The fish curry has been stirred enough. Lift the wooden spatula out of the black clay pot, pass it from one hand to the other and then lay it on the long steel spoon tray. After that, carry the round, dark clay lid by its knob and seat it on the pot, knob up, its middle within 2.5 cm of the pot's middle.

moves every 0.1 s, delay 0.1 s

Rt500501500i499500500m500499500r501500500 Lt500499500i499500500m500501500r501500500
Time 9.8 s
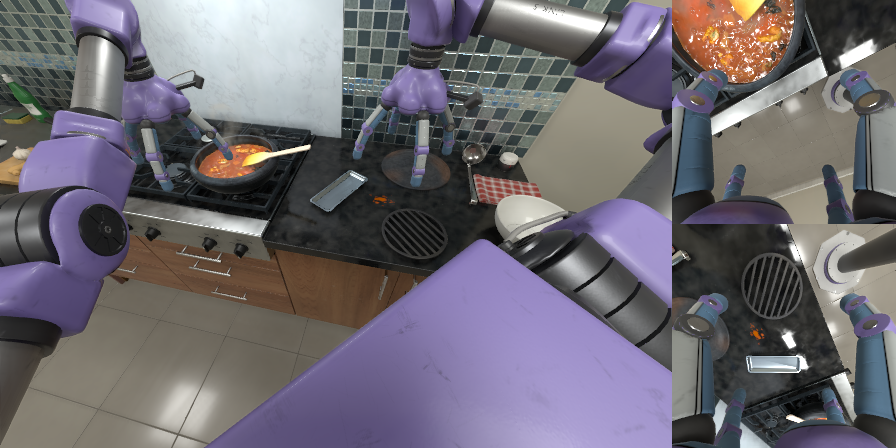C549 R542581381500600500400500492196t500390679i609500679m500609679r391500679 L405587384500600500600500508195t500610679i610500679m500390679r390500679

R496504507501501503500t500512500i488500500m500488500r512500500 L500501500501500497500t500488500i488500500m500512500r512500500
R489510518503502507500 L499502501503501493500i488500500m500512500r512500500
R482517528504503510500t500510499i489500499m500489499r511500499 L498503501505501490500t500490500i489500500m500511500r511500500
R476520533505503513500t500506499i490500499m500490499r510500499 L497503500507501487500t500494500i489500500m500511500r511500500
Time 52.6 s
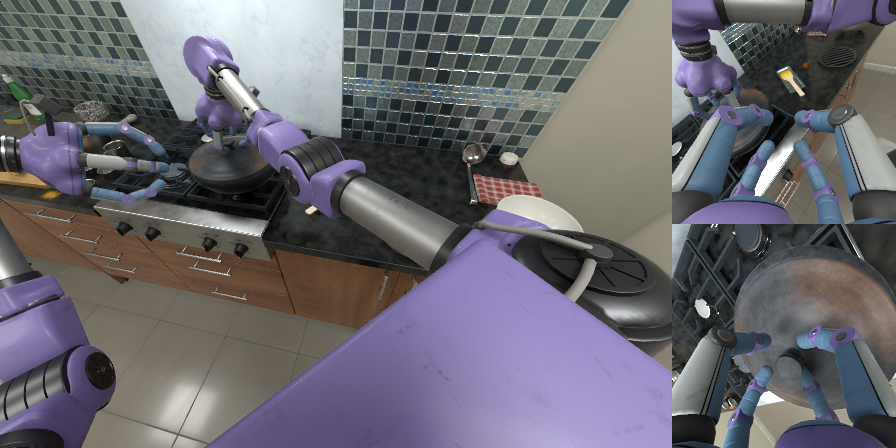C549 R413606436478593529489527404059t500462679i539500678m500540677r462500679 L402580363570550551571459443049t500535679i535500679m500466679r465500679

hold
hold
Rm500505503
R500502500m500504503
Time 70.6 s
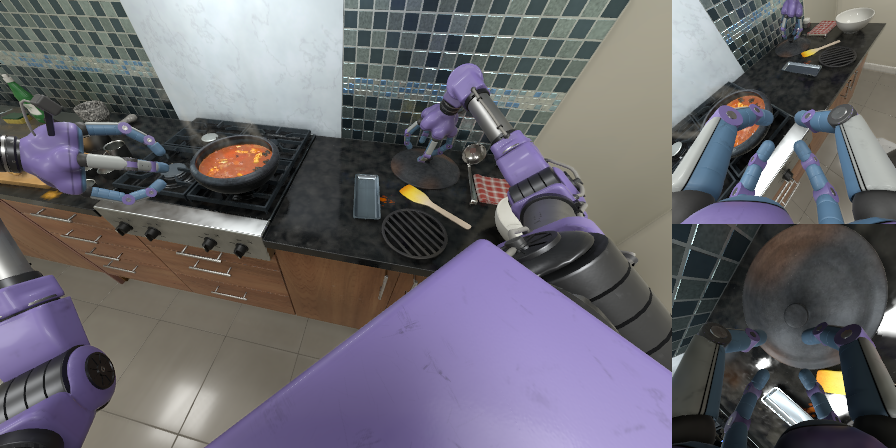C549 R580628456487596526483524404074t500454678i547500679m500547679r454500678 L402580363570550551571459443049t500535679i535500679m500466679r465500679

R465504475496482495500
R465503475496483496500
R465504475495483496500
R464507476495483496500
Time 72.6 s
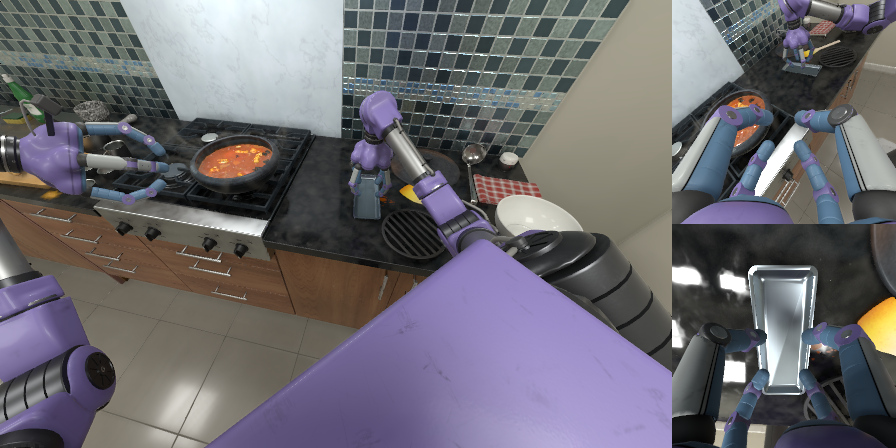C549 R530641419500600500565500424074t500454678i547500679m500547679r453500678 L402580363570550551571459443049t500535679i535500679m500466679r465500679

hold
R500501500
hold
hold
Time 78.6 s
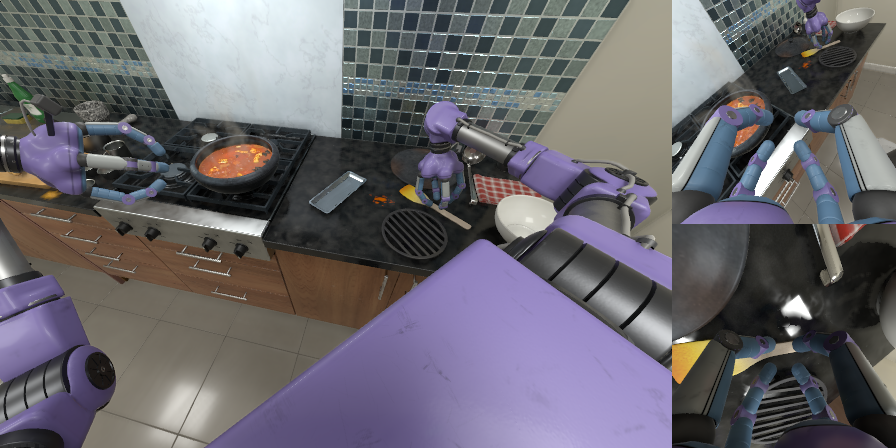C549 R591647405522595476492477403041t500470678i530500678m500530678r470500678 L402580363570550551571459443049t500535679i535500679m500466679r465500679

R500509499t500501500i499500500m500499500r501500500
R498505502501500501500t500498501i502500502m500503502r497500501
R495502506503500503500r494500503
R490503509505500504500r492499504
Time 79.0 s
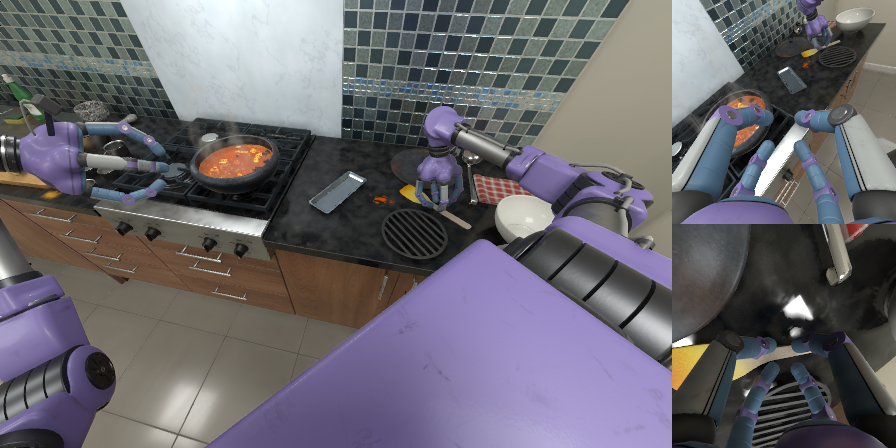C549 R590649406520595477493479403040t500470678i530500678m500530679r475502676 L402580363570550551571459443049t500535679i535500679m500466679r465500679

R486502511506500505500r491497504
R482502513506500506500t500498501r497499501
R481502514507500506500
R481502513507500506500t500498501
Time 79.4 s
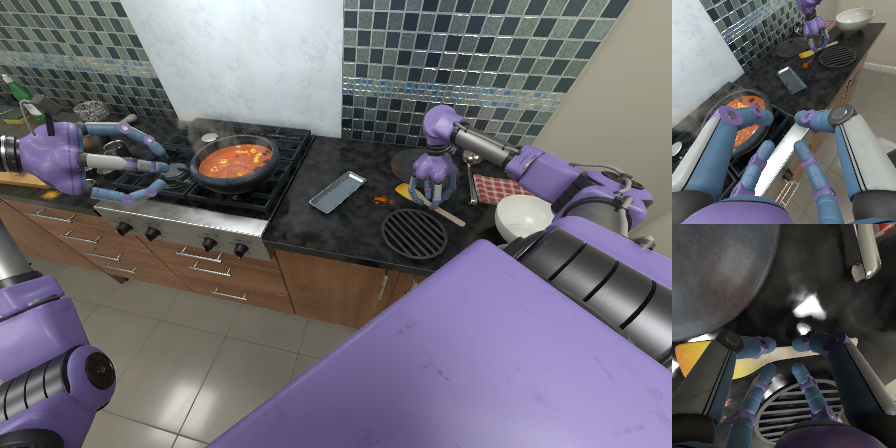C549 R584650411513598486494487401041t500471678i530500679m500531679r470501678 L402580363570550551571459443049t500535679i535500679m500466679r465500679

R481502513507500507500t500497502r498499501
R481502514507500507500
R482503513507500506500r498499501
R484503511506500505500t500497501
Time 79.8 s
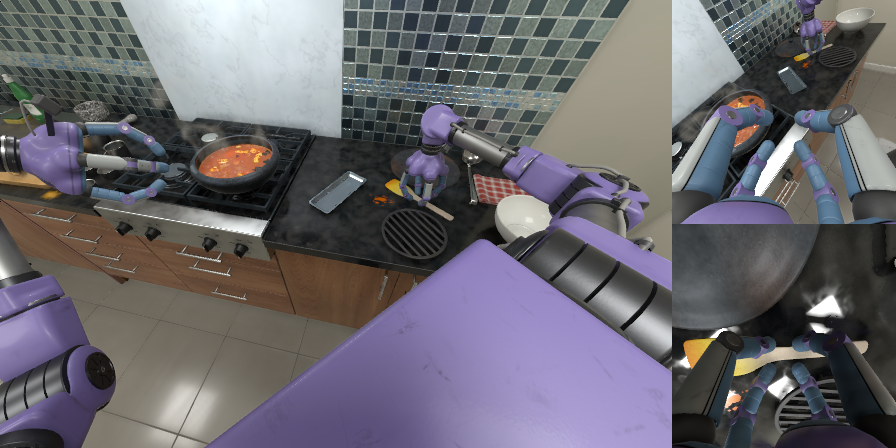C548 R576650417504600496495496400041t500470679i530500679m500531679r469500679 L402580363570550551571459443049t500535679i535500679m500466679r465500679

R488502509504500504500
R493502505502499503500
R497501502
hold
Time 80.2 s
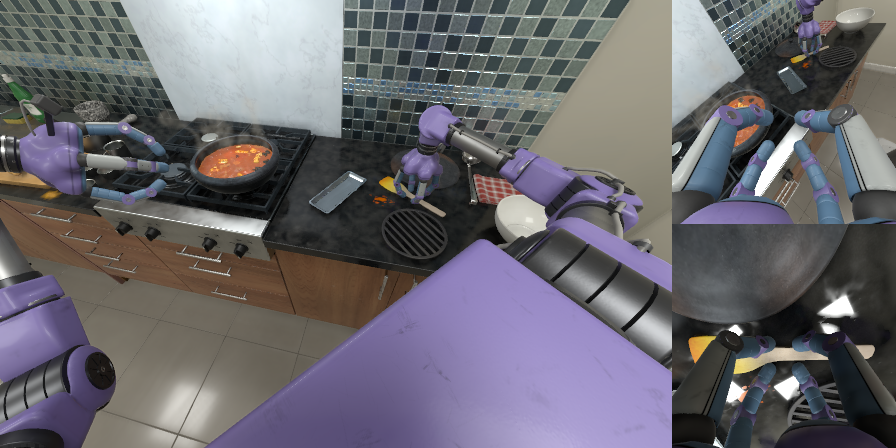C548 R572651420500600500495500400042t500469679i530500679m500531679r469500679 L402580363570550551571459443049t500535679i535500679m500466679r465500679

hold
R504501498500498500500
R506501497500497500500r499500500
R505501497500497500500r500501500
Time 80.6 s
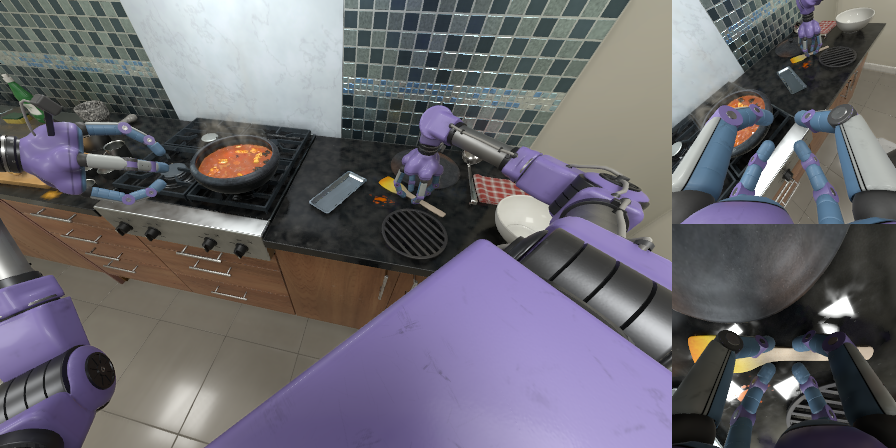C548 R573651419500600500498500400043t500468679i530500679m500531679r468499679 L402580363570550551571459443049t500535679i535500679m500466679r465500679

Rr501501500
hold
Rt500501500 L500500500
Rt500506500i495500500m500495500r506500500
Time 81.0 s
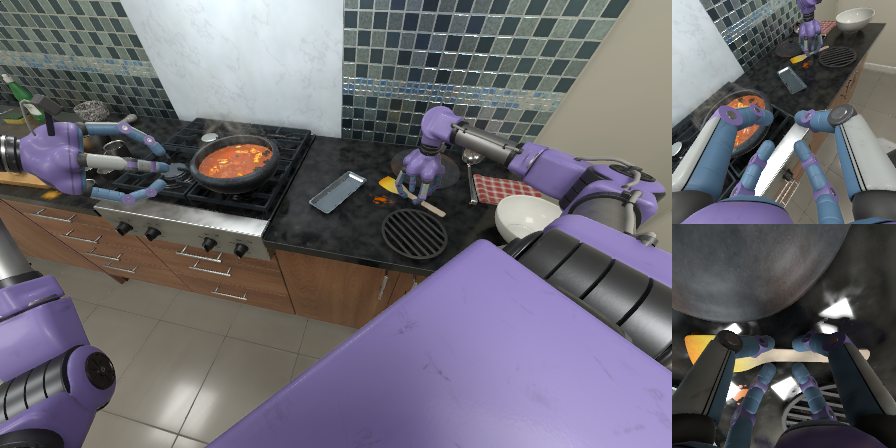C549 R574651419500600500499500400044t500468680i530500679m500531679r469500679 L402580363570550551571459443049t500535679i535500679m500466679r465500679

Rt500506499
Rt500507499i495500500m500494500r506500499
Rt500501499i499500499m500494499r507500499
Ri500501499m500494499r507500499
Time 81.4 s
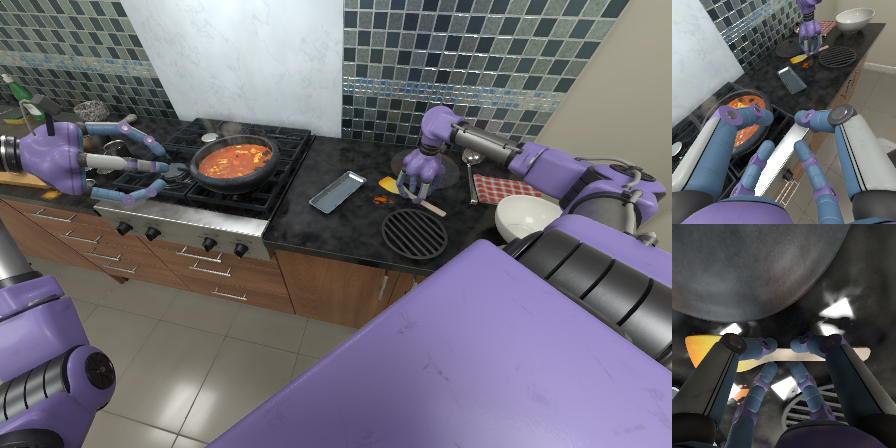C548 R574650419500600500499500400034t500473679i527499679m500526680r473500680 L402580363570550551571459443049t500535679i535500679m500466679r465500679

Rm500493499r507500499
Rm500494499r508500499
Rm500493499r508500499
Rm500492499r509500498
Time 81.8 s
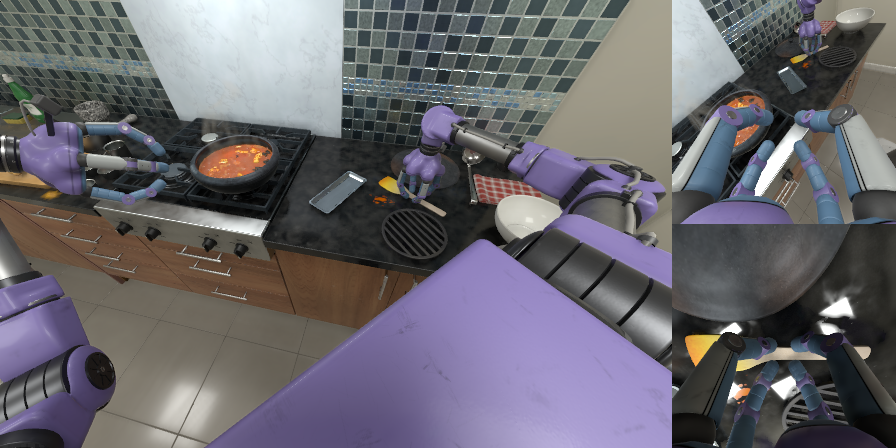C548 R573650419499600500499500400032t500472679i529499679m500523680r476500681 L402580363570550551571459443049t500535679i535500679m500466679r465500679

Ri499501500m500492499r510500498
Rm500491498r510500498
Rm500490498r510500498
Rm500490498r511500497
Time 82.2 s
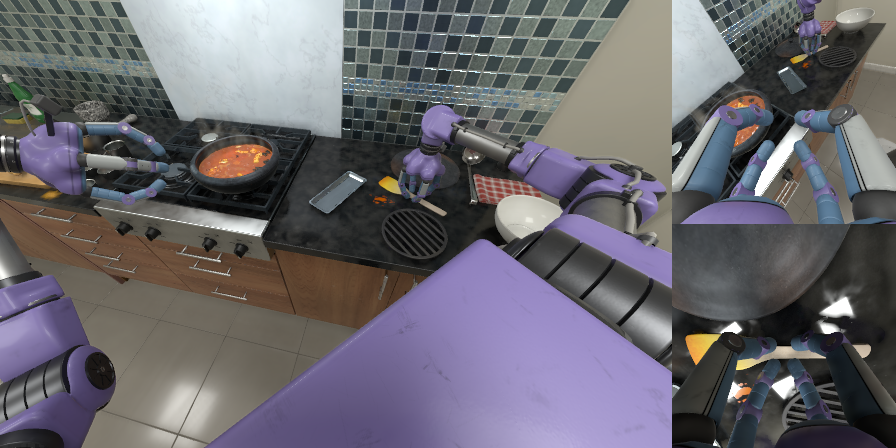C548 R573650419499600500499500400029t500471679i530498680m500520682r479500682 L402580363570550551571459443049t500535679i535500679m500466679r465500679

Rm500494497r512500497
Rr513500497
Rt500503499i495503498m499490496r510500495
Rt500505498i490503496m500486494r513499492
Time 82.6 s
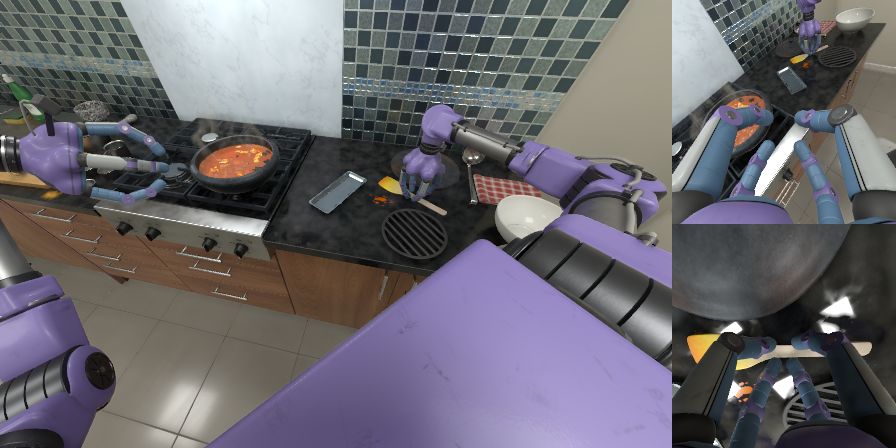C548 R573650419499600500499500400028t500471679i532497681m499518681r482501683 L402580363570550551571459443049t500535679i535500679m500466679r465500679

hold
hold
hold
R501502499
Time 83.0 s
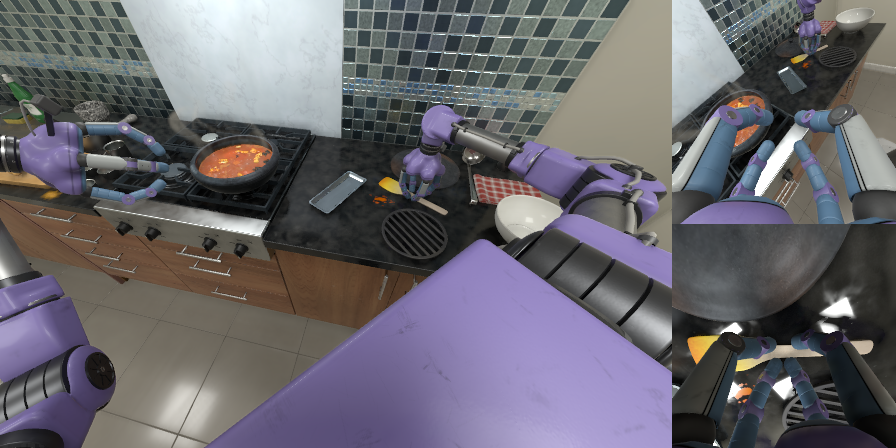C548 R573650419499600500499500400025t500471679i531497680m498516681r481501681 L402580363570550551571459443049t500535679i535500679m500466679r465500679

R501500500
R501498500
R500497500
R499495500
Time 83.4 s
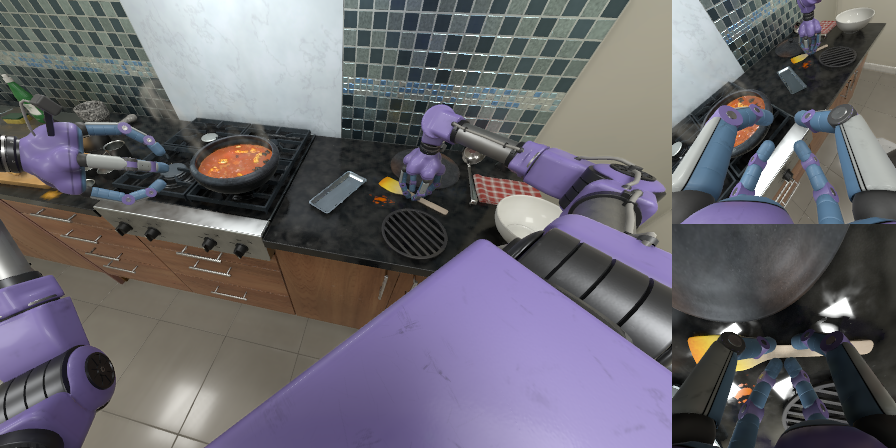C549 R574649419500600500499500400025t500471679i531497680m498516681r481502681 L402580363570550551571459443049t500535679i535500679m500466679r465500679

R499494501
R499493501
R499493501
hold
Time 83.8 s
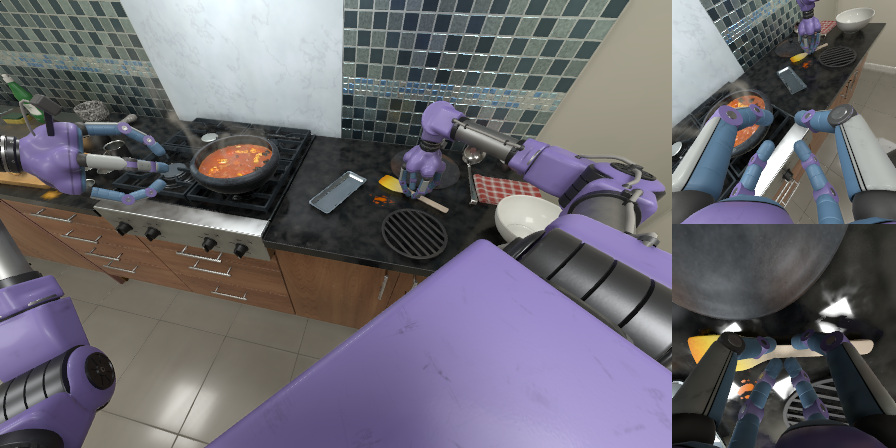C549 R573647419500600500499500400025t500471679i531497680m498516681r481502681 L402580363570550551571459443049t500535679i535500679m500466679r465500679

R500498500
hold
hold
R497493504
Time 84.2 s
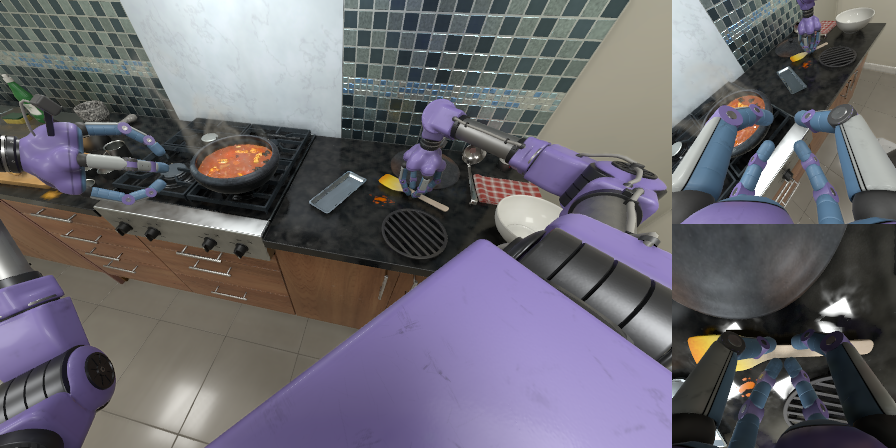C549 R573646419500600500499500400025t500471679i531497680m498516681r481502681 L402580363570550551571459443049t500535679i535500679m500466679r465500679

R495486508500501500500
R492485508500505500500
R491489505501510499500
R491494503501513499500
